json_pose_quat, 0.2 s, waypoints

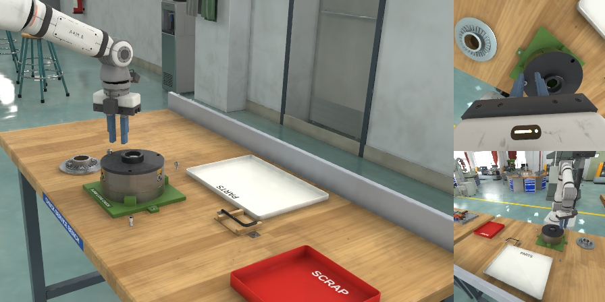R 518 147 135, 0 0 -100, 69 -73 0, 22. Camera 98 -1075 580, 49 80 -35, 86 -51 4
{"arm": {"position": [0.518, 0.147, 0.135], "rotation": [0.001, -0.929, -0.370, -0.003], "gripper": 0.022}}

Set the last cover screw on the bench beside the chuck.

{"arm": {"position": [0.493, 0.142, 0.134], "rotation": [0.000, -0.966, -0.259, 0.001]}}
